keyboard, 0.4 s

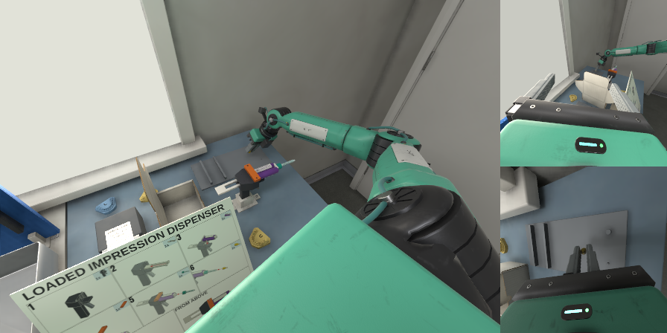R 1 640 703, -50 85 14, 76 36 55, 12. L -475 263 173, 50 17 85, 83 17 -53, 110. Base. Head -40 47. Camera 697, 0 73 69, 100 0 0

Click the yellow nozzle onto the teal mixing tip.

R> d45 r11 s18 k10 e3 j12 x1
